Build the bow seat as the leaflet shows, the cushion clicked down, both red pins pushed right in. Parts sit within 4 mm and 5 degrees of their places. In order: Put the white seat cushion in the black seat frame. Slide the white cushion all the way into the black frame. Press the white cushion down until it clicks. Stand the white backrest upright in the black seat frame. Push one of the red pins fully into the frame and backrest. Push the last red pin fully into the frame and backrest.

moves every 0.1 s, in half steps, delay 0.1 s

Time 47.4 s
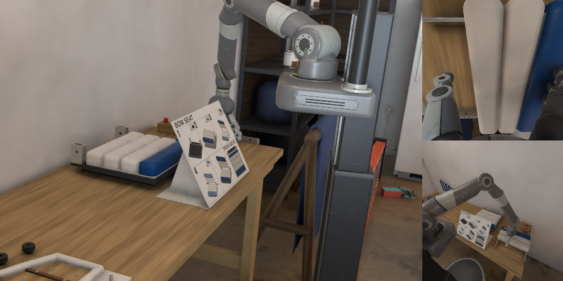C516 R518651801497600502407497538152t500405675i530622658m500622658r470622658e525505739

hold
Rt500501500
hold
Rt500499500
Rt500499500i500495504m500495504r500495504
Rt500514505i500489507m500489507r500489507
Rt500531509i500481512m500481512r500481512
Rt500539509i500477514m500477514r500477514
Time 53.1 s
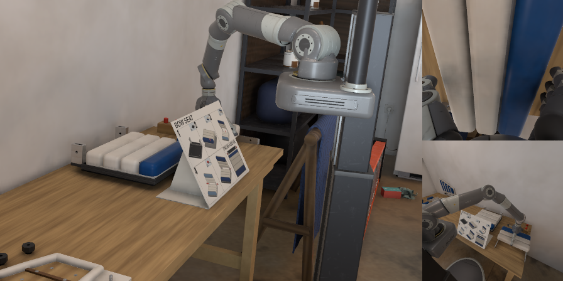C516 R508655814507600498406507533152t500382658i530615662m500616662r470616662e521524742

R500500500t500507505i500495503m500495503r500496502
Rt500505504i500495504m500495504r500496503
Rt500504504r500496503
Rt500503503i500496504m500494505r500494505
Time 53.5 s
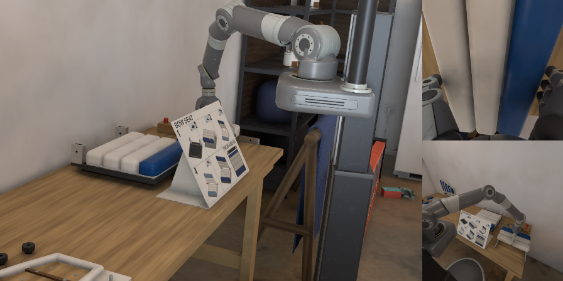C516 R508655814507600498406507533152t500389663i530608666m500609666r470610665e521524742

Rt500499500i500495504m500494505r500494505
Rt500500499i500494504m500493504r500493504
Ri500493504m500493504r500493504
Ri500494504m500493504r500494504
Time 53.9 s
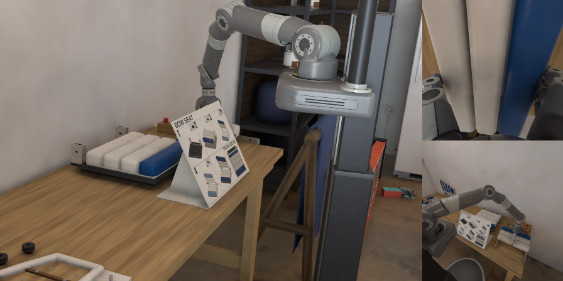C516 R508655814507600498406508533152t500389664i530603671m500602671r470603670e521524742

Rt500499500i500500501m500501500r500500501
Rt500512507i500495502m500495502r500496502
Rt500525513i500486506m500486506r500487505
R502500500t500537515i500478508m500479508r500479507
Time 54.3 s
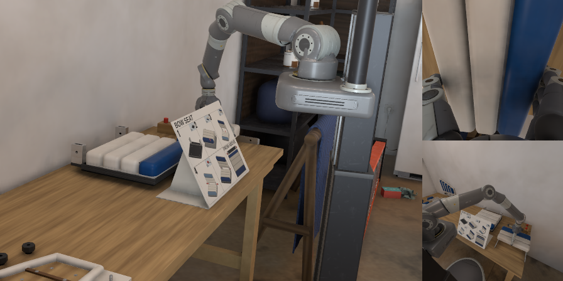C516 R508655815507600498406507533152t500391665i530600672m500600672r470600672e521523742

R502492500
R502482500t500536515i500479508m500479508r500481508
R500468500
R498452502r500481507
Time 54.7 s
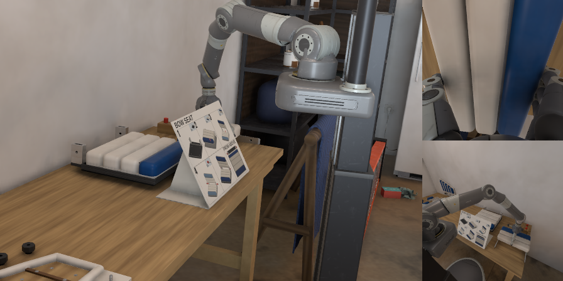C516 R508653814507600497406508533152t500391665i530598673m500598673r470598673e521521742

R498442500e495462486
R500430500e493458484
R498432500
R500444500
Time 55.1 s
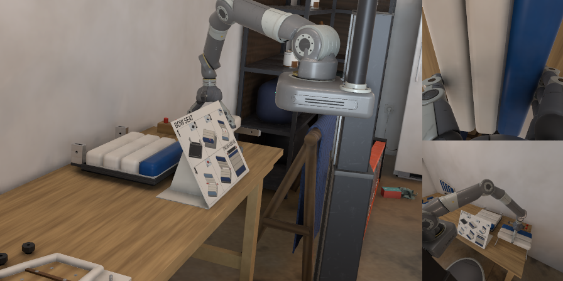C516 R508641815506600498406507533152t500391665i530598673m500598673r470598673e520513739

R502470498
hold
hold
R500492500
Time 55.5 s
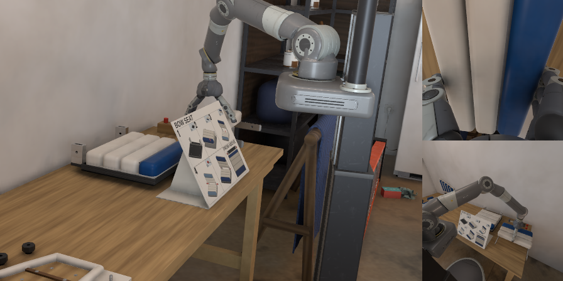C516 R508638815507600498406507533152t500391665i530598673m500598673r470598673e520511738

hold
hold
R502490498
hold
hold
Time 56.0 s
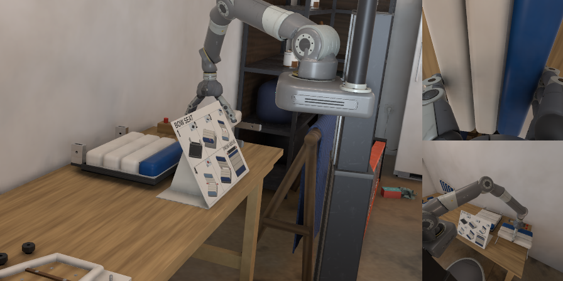C516 R508638815507600498406507533152t500391665i530598673m500598673r470598673e521510738

hold
R497468488508500500500
R495440478518502501500t500535513r500481507
R484412467526504507500
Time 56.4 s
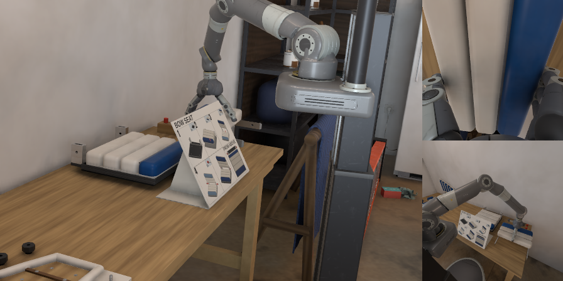C516 R507633813506600504406504534152t500391665i530598673m500598673r470598673e519503733

R478400459531504508500
R468396460533504510500
R460400460533504512500
R448406461533504516500
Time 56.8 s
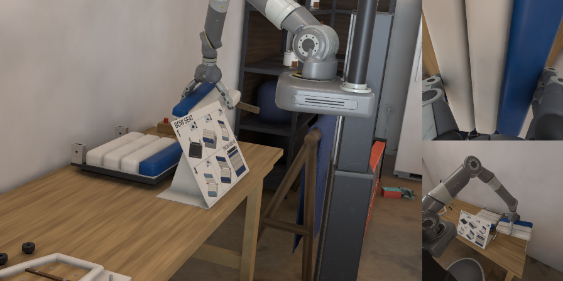C516 R502615806499597525407489536152t500391665i530598673m500598673r470598673e518485719

R442412463531502520500
R434420464527500524500
R430426462525500525500
R426432460524498527500
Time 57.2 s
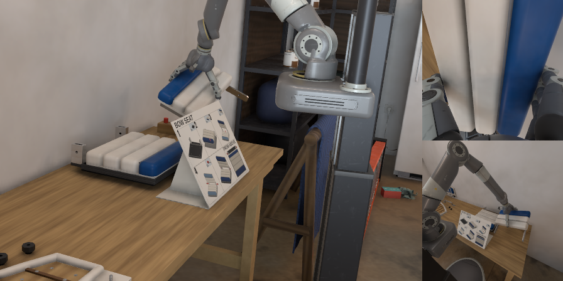C516 R486596798482585549413463532152t500390664i530597674m500597674r470597673e525466700

R422440458522496529500
R424444458518496531500
R421448454516494533500
R417454451516492533500
